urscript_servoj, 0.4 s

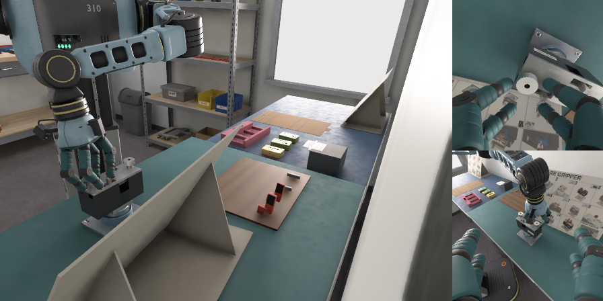R joints -32 50 59 127 -53 90 -137, 325 -302 352, 30 83 -48, 93 -37 -6, 112, tips 19 -66 131, 19 66 131, -19 66 131, -19 -66 131. L joints 84 -4 -98 75 -103 88 -140, 453 -75 139, 15 14 -98, -75 66 -2, 35, tips 19 26 131, 19 -26 131, -19 -22 130, -19 22 130. Torso joints 797. Base. Camera 1032 -160 460, -74 52 -42, 56 83 4
servoj([-0.5596, 0.8767, 1.0381, 2.2179, -0.9297, 1.5704, -2.3862]) # right
rq_move(0) # right
set_thumb([0.019, -0.066, 0.131]) # right
set_index([0.019, 0.066, 0.131]) # right
set_middle([-0.019, 0.066, 0.131]) # right
set_ring([-0.019, -0.066, 0.131]) # right
servoj([1.4715, -0.0767, -1.7141, 1.3130, -1.8062, 1.5288, -2.4462]) # left
rq_move(175) # left
set_thumb([0.019, 0.026, 0.131]) # left
set_index([0.019, -0.026, 0.131]) # left
set_middle([-0.019, -0.022, 0.130]) # left
set_ring([-0.019, 0.022, 0.130]) # left
set_torso([0.797])
set_base([0.000, 0.000, 0.0000])

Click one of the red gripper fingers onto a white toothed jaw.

servoj([1.4943, -0.0619, -1.6945, 1.3412, -1.7924, 1.5469, -2.4312]) # left
rq_move(152) # left
set_thumb([0.019, 0.031, 0.131]) # left
set_index([0.019, -0.031, 0.131]) # left
set_middle([-0.019, -0.031, 0.131]) # left
set_ring([-0.019, 0.031, 0.131]) # left
set_base([0.000, 0.000, -0.0002])
